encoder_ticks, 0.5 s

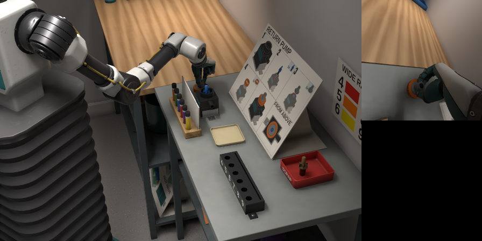R joints 34 3 67 14 -65 -20, 620 -223 38, 0 0 -100, 96 29 0, 15, tips 16 32 125, 24 63 125, 6 63 126, -10 40 60, -21 40 54. Torso joints 438. Base. Camera -807 -1240 1098, 64 51 -58, 59 -81 -6
2431,2081,2809,2212,1306,1822,15,16,32,125,24,63,125,6,63,126,-10,40,60,-21,40,54,438,0,0,2048

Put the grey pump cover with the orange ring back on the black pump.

2433,2084,2868,2209,1246,1837,0,16,46,120,23,57,124,6,55,123,-11,42,56,-21,40,52,438,0,0,2048
